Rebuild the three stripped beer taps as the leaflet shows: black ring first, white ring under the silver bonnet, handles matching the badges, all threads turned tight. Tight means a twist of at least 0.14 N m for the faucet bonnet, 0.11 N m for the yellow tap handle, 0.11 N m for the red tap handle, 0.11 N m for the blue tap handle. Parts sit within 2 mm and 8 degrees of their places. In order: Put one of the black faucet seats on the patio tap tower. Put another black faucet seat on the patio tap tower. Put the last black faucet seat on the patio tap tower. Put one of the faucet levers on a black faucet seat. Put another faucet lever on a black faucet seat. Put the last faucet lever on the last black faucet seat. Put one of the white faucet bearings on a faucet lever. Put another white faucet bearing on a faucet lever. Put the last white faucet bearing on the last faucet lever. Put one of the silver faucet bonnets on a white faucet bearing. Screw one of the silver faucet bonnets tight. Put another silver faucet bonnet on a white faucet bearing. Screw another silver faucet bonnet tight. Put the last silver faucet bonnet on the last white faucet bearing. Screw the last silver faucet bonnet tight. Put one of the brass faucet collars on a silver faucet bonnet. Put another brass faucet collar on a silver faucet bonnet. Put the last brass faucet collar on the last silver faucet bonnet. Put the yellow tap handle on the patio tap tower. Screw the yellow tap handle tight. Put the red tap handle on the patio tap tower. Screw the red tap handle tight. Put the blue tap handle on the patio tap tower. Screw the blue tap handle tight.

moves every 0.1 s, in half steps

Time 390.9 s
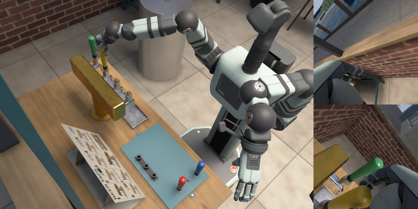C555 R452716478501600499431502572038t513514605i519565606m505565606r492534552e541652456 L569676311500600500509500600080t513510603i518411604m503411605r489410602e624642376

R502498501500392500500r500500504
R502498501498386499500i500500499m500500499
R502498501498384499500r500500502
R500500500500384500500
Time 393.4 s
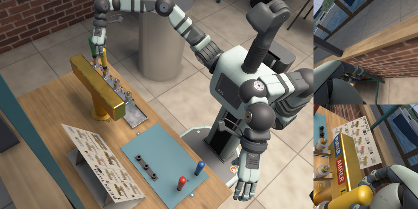C555 R451717478502600500477501403026t512520604i520559605m505559605r492534549e523670506 L569675312500600500509500600080t513510603i518411604m503411605r489410602e624642376

R505496498500588500500
R504496500502608501500
R503496504501614503500t502509498r500501499
R503498504501616503500t502511498i499496499m500495498
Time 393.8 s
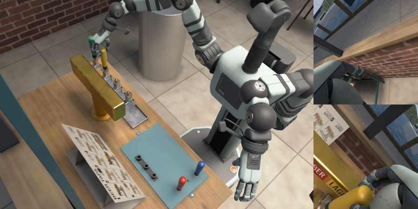C555 R452717478502600499420501440026t512520604i520559605m505559605r491535547e538650491 L569675311500600500509500600080t513510603i518411604m503411605r489410602e624642376

R501498503502616501500t503512498i499495499m500494498
R502498501502614501500
R503498499500614500500
R503498499500616500500t501511497
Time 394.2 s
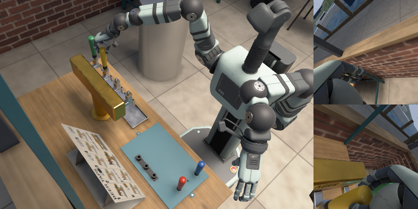C555 R452717479502600499406502534025t513521605i520559605m505559605r491536547e545646469 L569675312500600500509500600080t513510603i518411604m503411605r489410602e623642376

R503498499502616501500
R503498499502614501500t501509498i499495499m500495498
R504498500499600502500t500503500i500498500m500498500
R504498502499582502500t501500500i500501500m500501500
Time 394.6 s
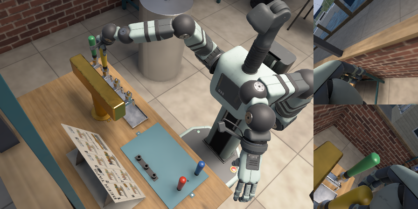C555 R452717478501600499458502591027t513519605i520559605m505559605r491536547e538655453 L569676311500600500509500600080t513510603i518411604m503411605r489410602e623642376

R504498502500550500500t501500500
Rt501500500i500501500m500501500
R504498502500492500500t500499500i500501500m500501500
R505498503500472500500t500497500i500503500m500503500
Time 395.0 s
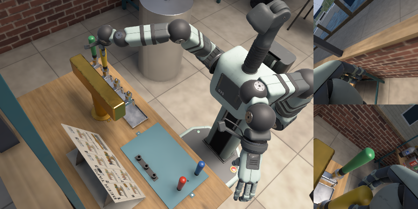C555 R452717479501600499467501594029t513518605i520560605m505561605r491536547e534659451 L569675312500600500509500600080t513510603i518411604m503411605r489410602e624642376

R504498502500456500500t500494500i500505500m500505500r500499502
R502498501500442500500t500495500m500503500r500499504
R502498501500420500500t500497500i500502500m500502500r500499504
R502498501500398500500r500499505
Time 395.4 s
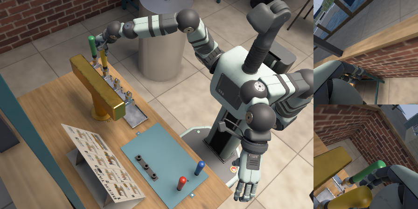C555 R452717478502600499431502572038t513514605i520565605m505564605r491535550e542651457 L569676311500600500509500600080t513510603i518411604m503411605r489410602e624642376

R502498501500388500500r500499504
R502498501498384499500r500499504
R500500500498384499500t500501500r500500502
R500500500499384502500
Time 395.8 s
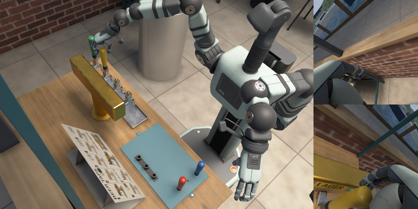C555 R452717478502600499401502483038t513514605i520565605m505565605r491534555e545645477 L569675312500600500509500600080t513510603i518411604m503411605r489410602e623642376

R500498500500384500500
R501498498500384500500
R504500497498384499500
R505500498498386499500t500502500i500499500m500498500
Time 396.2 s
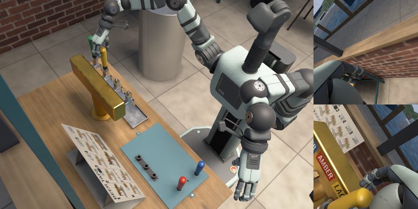C555 R452716478501600500441501419038t513514605i520565605m505565605r491534555e533656498 L569675312500600500509500600080t513510603i518411604m503411605r489410602e623642376

R504500502500406500500t500505500i500495500m500495500
R503498504500432500500t500508500i500492500m500491500
R505496503500464500500t499511500i500490500m500490500
Rt499505500i500495500m500494500
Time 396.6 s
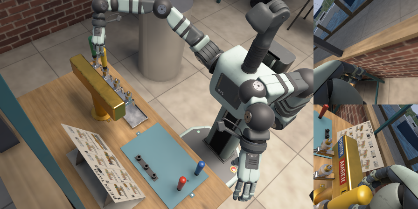C555 R451717479501600500491500400026t513519606i521558606m505557606r491534555e521673507 L568675312500600500509500600080t513510603i518411604m503411605r489410602e624642376

R508496497500498500500t500504499i499499500m500499499
Rt501509497i499498499m500498498r500500499
Rt502514496i499496498m500495497r500500497
R503498499500504500500t502515496i499493498m500493497
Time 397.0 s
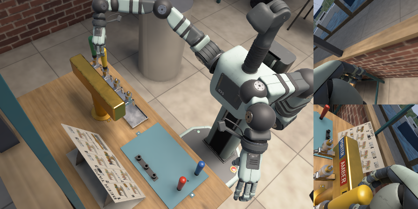C555 R452717479501600500491500400025t513521604i520559605m505558605r491534553e521674507 L569675312500600500509500600080t513510603i518411604m503411605r489410602e624642376

R504498497500530500500t502521493i499489497m500489496
R506496496500560500500t502524491i498487496m500488495r500500498
R508496497500588500500t502525491i498486496m499487495r500500498
R504496500502606501500r500500498e577402424
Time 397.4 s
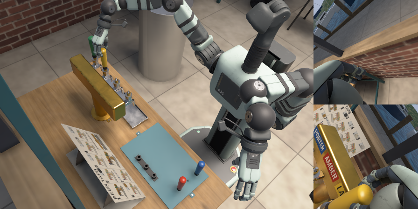C555 R452717478502600499443501418024t512522604i520558605m505558605r491534551e530659500 L569675312500600500509500600080t513510603i518411604m503411605r489410602e624642376

R503496504502614501500r500500498
R503496504502616501500
R501496503502616501500r500501498
R502496501502616501500
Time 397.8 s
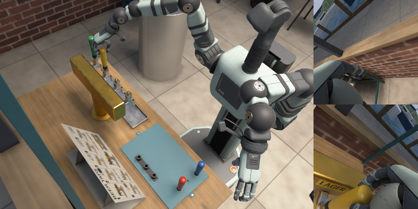C555 R452717479502600499400502491024t512521604i520558605m504557605r491534549e543646480 L569675312500600500509500600080t513510603i518411604m503411605r489410602e623642376

R503496499502614501500
R504496497502614501500
R503496499502616501500t504525491r500501499
R503496499501614503500t503521493i499489497m500490496
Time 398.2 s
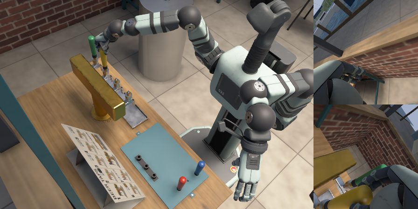C555 R452717479502600499429502571024t513521604i520558605m504557605r491535548e543649459 L569675311500600500509500600080t513510603i518411604m503411605r489410602e624642376

R504496500499600502500t501508498i499496499m500496499
R504496500499582502500t499500500i500501500m500501500r500499501
R504496502500552500500t500499500
R504498502500520500500i500501500m500501500
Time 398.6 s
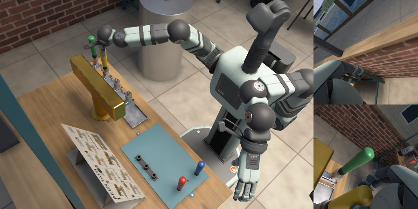C555 R452717479501600499473501596028t512519605i520559605m504559605r491535548e534659450 L569675312500600500509500600080t513510603i518411604m503411605r489410602e624642376

Rt501500500i500501500
R506498501500498500500t501498500i500503500m500502500
R504498500501486498500t501493500i500507500m500506500r500500502
R500500500501470498500t500494500i500505500r500499504
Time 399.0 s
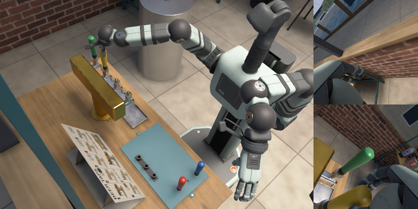C555 R452717479501600499467501594036t513515605i520564605m504563605r491535549e534658451 L569675312500600500509500600080t513510603i518411604m503411605r489410602e624642376

R500500500500456500500t500497500m501503500r500499505
R504498502499444502500i500499500r500500504
R504496502500420500500r500500503e538460536
R502498501498398499500
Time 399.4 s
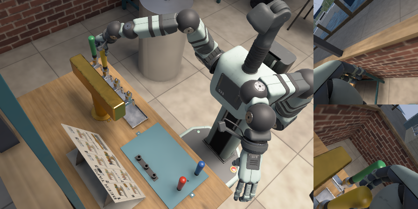C555 R452717478502600500424502565038t513514605i520565605m505564605r491534554e542651456 L569675311500600500509500600080t513510603i518411604m503411605r489410602e624642376

R502498501498388499500
R502498501500384500500r500500501
R500500500500384500500
R500500500497386501500
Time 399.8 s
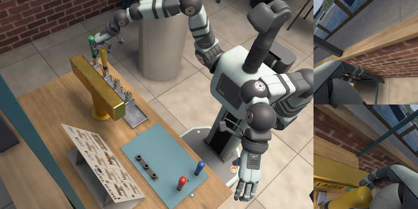C555 R452717478502600500401502483038t513514605i520564605m505564605r491534555e545645476 L569675312500600500509500600080t513510603i518411604m503411605r489410602e623642376

R500500500498384499500
R502498501500384500500
R504498497500384500500
R504500495500386500500t500502500i499499500m500498500
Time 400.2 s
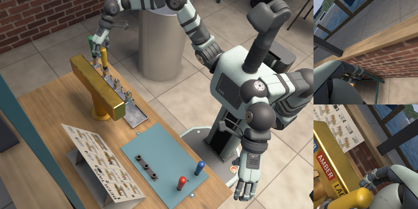C555 R452717478502600500450501413038t513514605i520564605m505564605r491534555e533655498 L569675312500600500509500600080t513510603i518411604m503411605r489410602e623642376

R504500500500406500500t500505500i499495500m500495500
R503498504500432500500t500508500i500492500m500492500
R505496504500464500500t500511500i500490500m500490500
R507496503500488500500t500507500i500495500m500494500
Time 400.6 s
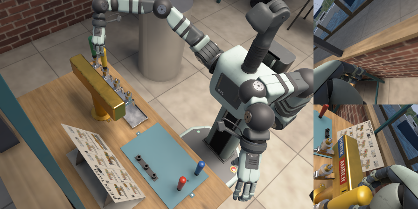C555 R451717479501600501491501400026t512519605i520558606m505557606r491534556e521673507 L569675312500600500509500600080t513510603i518411604m503411605r489410602e624642376

Rt500504499i500498499m500498499
R505498498t501515496i499495498m500495497r500500498
Rt502524492i498490497m499490495
R504498497500510500500t503526491i498488497m499488495r500500497
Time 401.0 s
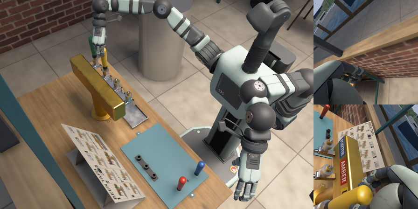C555 R452717479501600501490501400024t513521605i520558605m505557605r491534554e520673507 L569675312500600500509500600080t513510603i518411604m503411605r489410602e624642376

R504498495500536500500t503526491i498486496m499486495
R504498495500562500500r500500498
R505496498500580500500r500500498
R504496502500598500500r500500498
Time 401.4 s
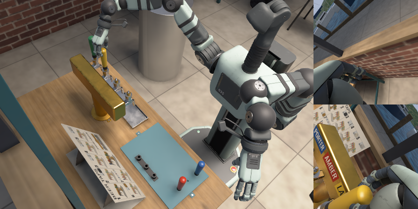C555 R452717478502600500452501412024t513521605i520558605m504557605r491534552e530659499 L569675312500600500509500600080t513510603i518411604m503411605r489410602e624642376

R501498503501610503500
R503498504501614503500r500501498
R504498502502614501500
R502498501500616500500
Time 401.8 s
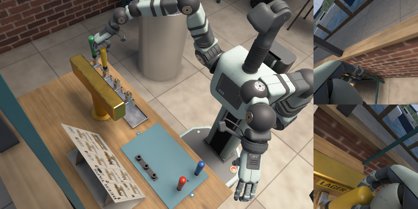C555 R452717478502600499401502489023t509521604i520557605m504557606r491535549e543646478 L569675312500600500509500600080t513510603i518411604m503411605r489410602e623642376

R502498501500604500500r500501498
R504498502502574501500
R504498502500468500500t512525491m500485494
Rt516525491r500501499
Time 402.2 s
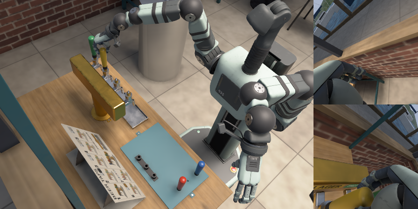C555 R452717478502600499400502506023t507521604i520556605m505557606r491536547e545646469 L569676311500600501509499600080t513510603i518411604m503411605r489410602e624642376

hold
hold
hold
hold
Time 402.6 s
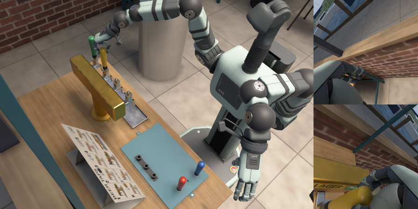C555 R452717478502600499400502504023t509521604i520556605m505557606r491536547e545646472 L569676311500600500509500600080t513510603i518411604m503411605r489410602e623642376

hold
R504496500500510500500
R503496499500518500500t511526490
R504496497502522501500
